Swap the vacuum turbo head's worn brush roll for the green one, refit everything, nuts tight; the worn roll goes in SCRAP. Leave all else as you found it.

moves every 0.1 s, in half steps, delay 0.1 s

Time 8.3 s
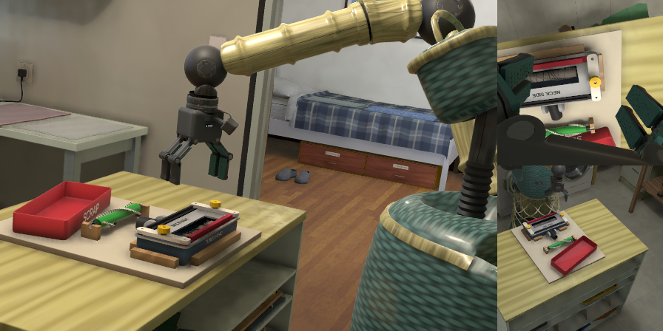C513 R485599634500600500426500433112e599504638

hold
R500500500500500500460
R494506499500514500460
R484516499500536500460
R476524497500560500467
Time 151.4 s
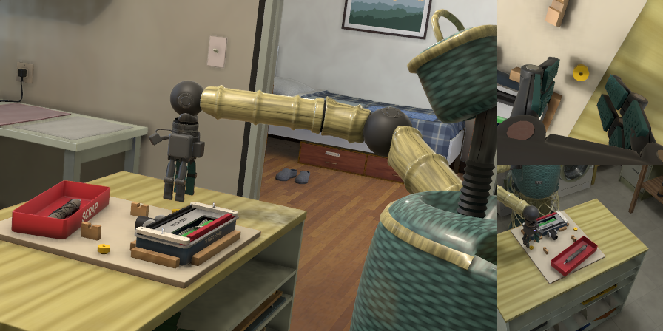C513 R473626713500600500525500597064e592573696

R500534502500498500500
R500544502
R500542502500498500500e502524509
R500532500
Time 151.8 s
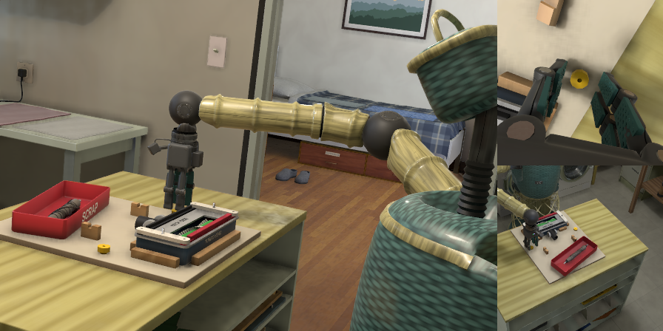C513 R473632713500600500524500597046e592576697

R500522500500498500500
R500508498
R500502498
hold
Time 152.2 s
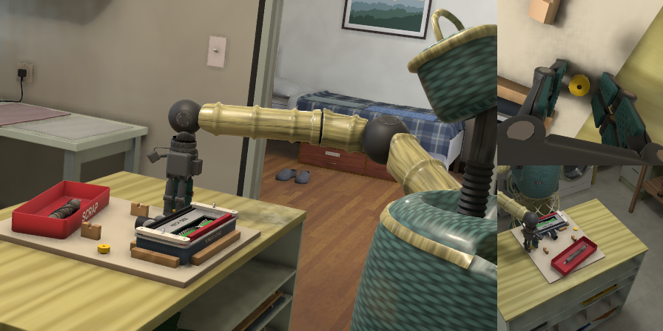C513 R473637713500600500522500597046e592579698

hold
R500500500500500500460
R500498500500500500460
R500498500500500500460
R500500498500500500470
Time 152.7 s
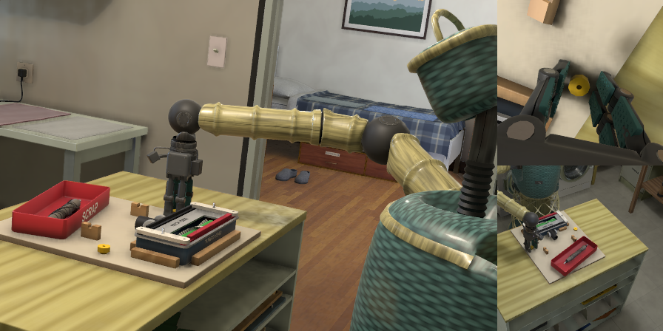C513 R473637713500600500522500597029e592579698

hold
hold
R498492500
R498478500
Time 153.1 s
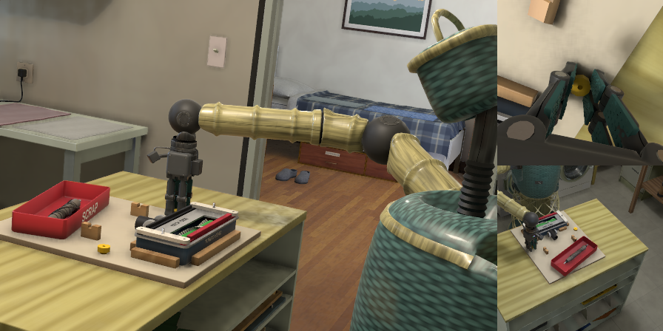C513 R473637713500600500522500597021e592579698

R500460500
R500444498e497482493
R506432493500498500500
R517424485
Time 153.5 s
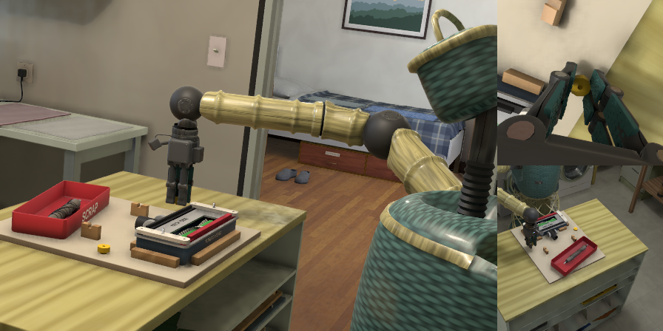C513 R473628713500600500522500597021e592575697

R534428473
R552448456e556474508
R564474448498500500500
R569490445
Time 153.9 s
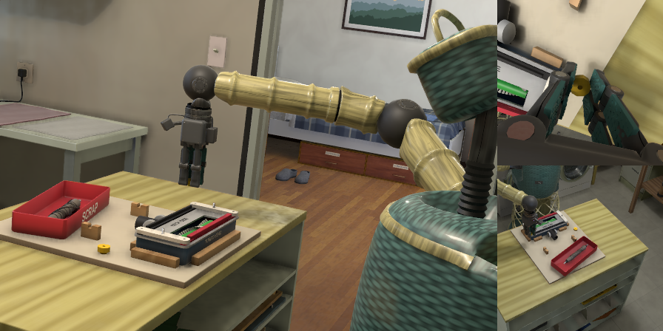C513 R480615707499600501522499598021e599568697

R567496445e567492512
R563500446e561498511
R550506457e547500508
R532512474e529504506
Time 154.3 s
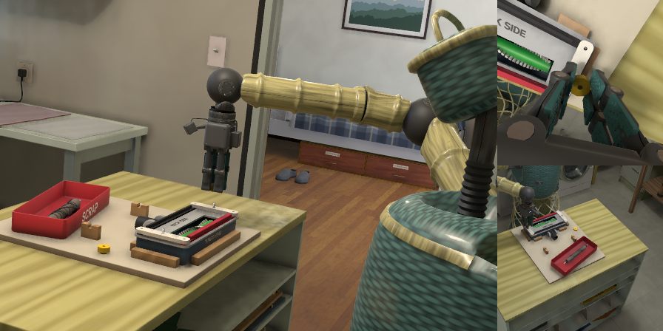C513 R495614695499600501521500598021e614565699

R517512485498498498500
R508508493
hold
hold
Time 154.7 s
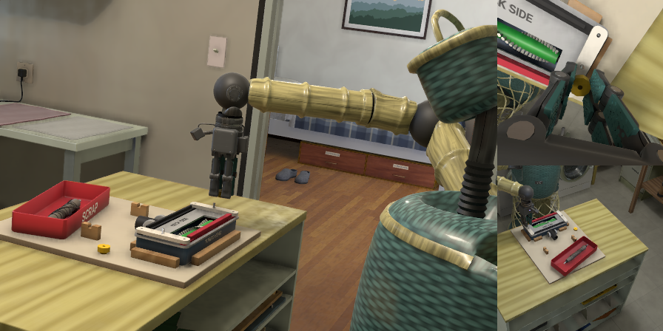C513 R500616692500600500521500598021e618566700

hold
R487504501
R477510501
R479514502
R489512502
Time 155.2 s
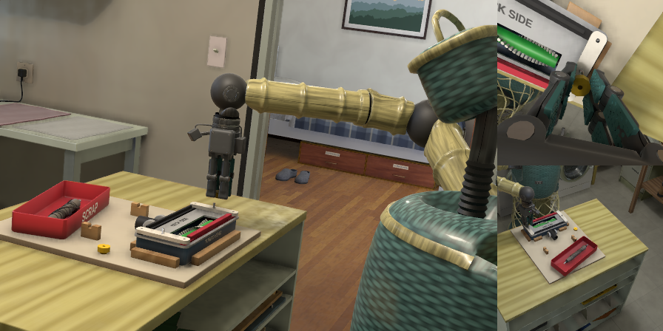C513 R498617692500600500520500598021e616566700

R498510500
R500512498
R500514500
R500512500
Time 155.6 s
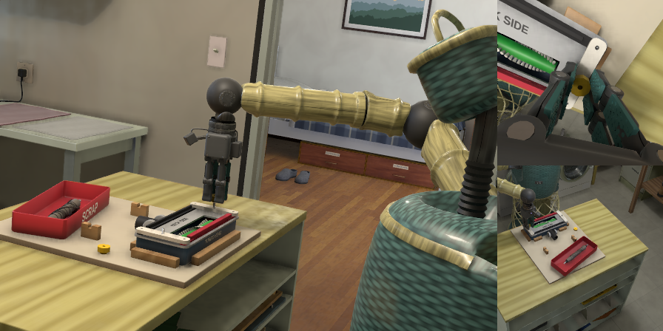C513 R496620692500600500521500598021e615567700

R500508500
hold
hold
R498504498
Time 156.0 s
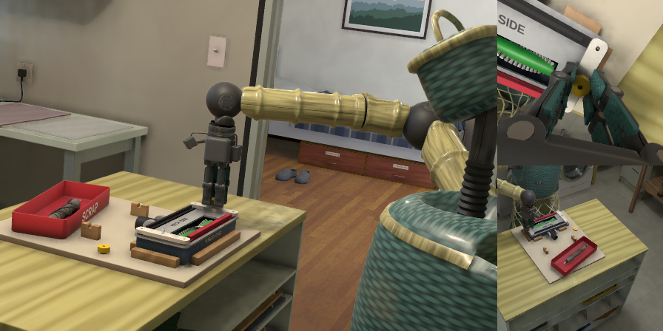C513 R496622692500600500521500598021e615568700

R498508498500508500500
R500506500500544500500e502500500
R500504500500584500500
R500504500500604500500e502476490
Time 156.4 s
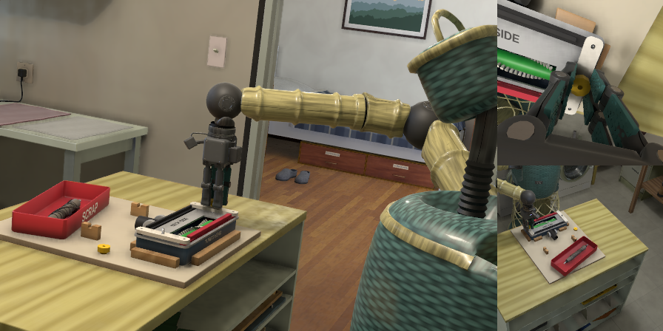C513 R496622692500600500534500594021e615567700

R500504500500606500500
R500504500500606498500e501474488
R500504500500606498500
R500504500500608498500e499472487
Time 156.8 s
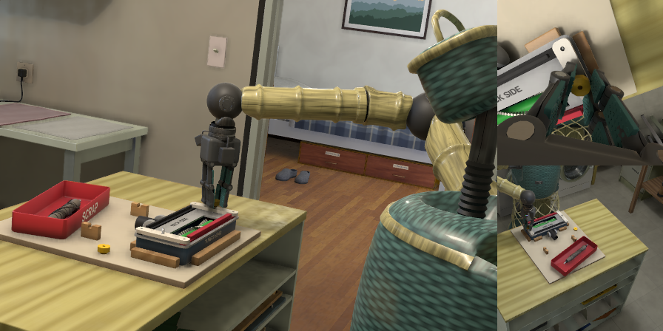C513 R496623692499600500594501534021e615562698

R500504500500608498500
R500504500500606498500e495470483
R500504500500606498500
R500504500498606498500e494470482
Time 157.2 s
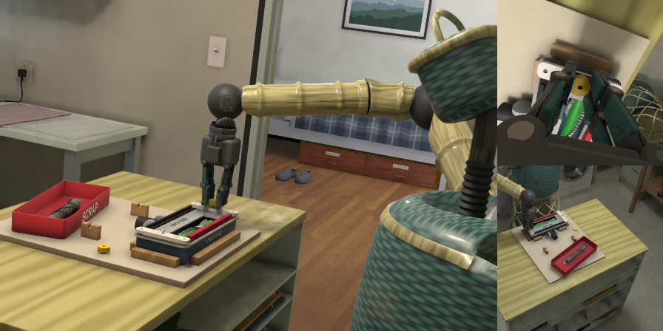C513 R496623692499600500590501456021e615555694

R500504500498606498500
R500504500498606498500e490466478
R500504500498608498500
R500504500498606498500e489464475
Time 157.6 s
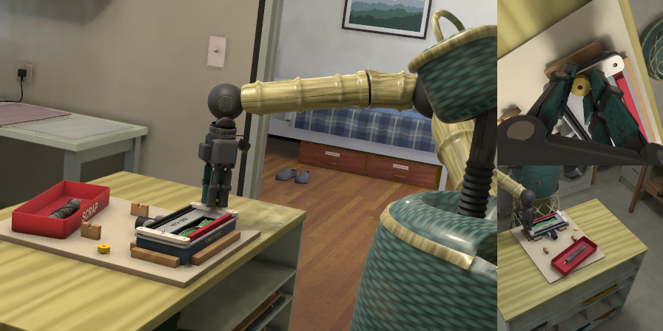C513 R496623692499600500531501405021e614547690

R500504500498608498500e489466475
R500504500498610498500
R500504500498612498500e485458464
R500502500498612500500
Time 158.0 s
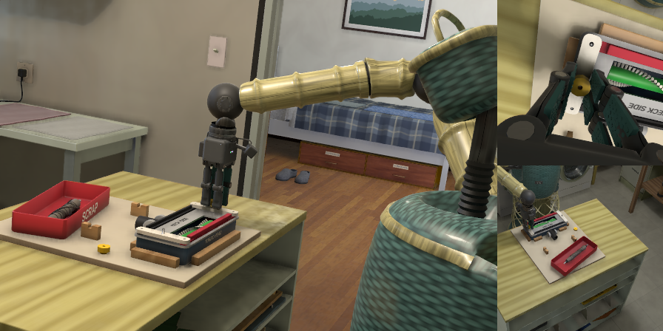C513 R496623692499600500451500413021e612538683

R500502500498610500500e484458462
R498502498500612500500e480460459
R498502498500610500500
R498502500500612500500e472456447
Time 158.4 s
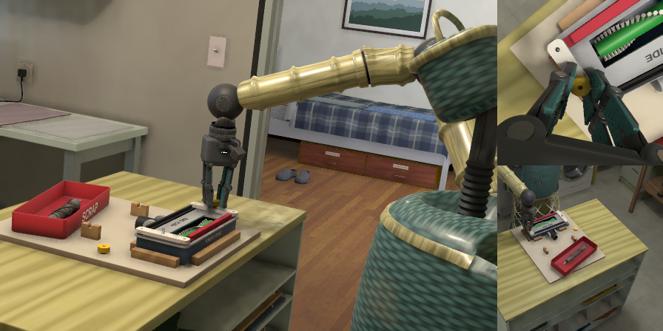C513 R496623692499600500405499467021e609529675

R500502500500610500500
R500502500500610500500e467458442
R498502500500612500500
R498500500500610500500e460462436
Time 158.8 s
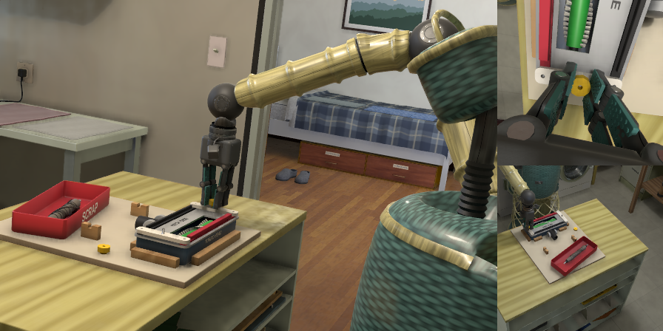C513 R496623692499600500413500549021e602519663

R498500500500610500500
R498500500500610500500e454470429
R498500500500610500500
R498500500500594500500e456480438
